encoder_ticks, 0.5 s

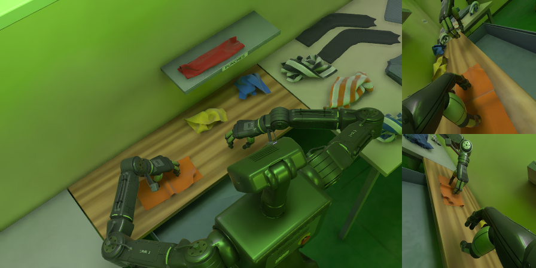R joints 20 73 -37 128 65 -39 3, 396 -208 889, 14 14 -98, 69 69 20, 34, tips 15 22 124, 24 71 125, 6 72 125, -10 40 66, -21 39 60. L joints 56 32 -66 82 91 -65 -53, 484 69 825, 0 -2 -100, 1 100 -2, 70, tips 15 -4 124, 24 -89 125, 7 -90 126, -10 -40 66, -22 -39 59. Torso joints 415. Base. Camera -325 439 2433, 46 -31 -83, -62 -79 -5
2277,2875,1626,3504,2791,1600,2081,34,15,22,124,24,71,125,6,72,125,-10,40,66,-21,39,60,2690,2408,1298,2984,3083,1305,1449,70,15,-4,124,24,-89,125,7,-90,126,-10,-40,66,-22,-39,59,415,0,0,2048

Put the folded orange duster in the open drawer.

2277,2875,1626,3503,2792,1600,2081,34,15,22,124,24,71,125,6,72,125,-10,40,66,-21,39,59,2689,2397,1296,2965,3093,1293,1412,71,15,-4,125,24,-89,126,7,-90,126,-10,-40,66,-22,-39,59,415,0,0,2048
